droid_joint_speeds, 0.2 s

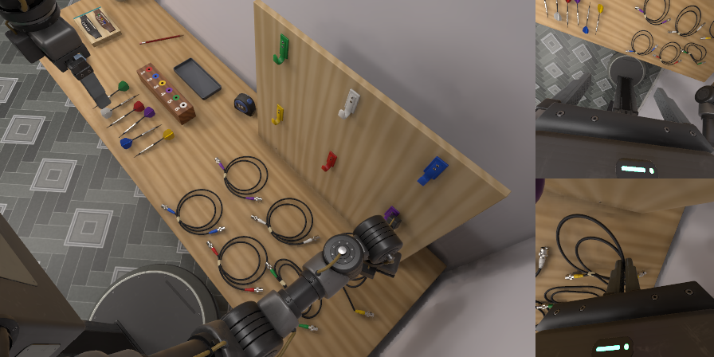R joints 30 14 3 68 12 -93 -38, 597 -455 94, 7 -19 -98, 30 -93 20, 5. L joints 124 19 -84 127 -84 36 -159, 371 111 515, 0 0 -100, 0 -100 0, 110. Torso joints 878. Base. Camera 295 -382 941, 33 30 -90, 68 -73 1

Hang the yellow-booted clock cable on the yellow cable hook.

[-0.25, 0.22, -0.35, 0.89, -0.09, -0.28, -0.04, 0.96, 0.00, 0.01, 0.00, 0.01, 0.00, 0.00, 0.00, 0.00, 0.000, 0.000, 0.000, 0.00]
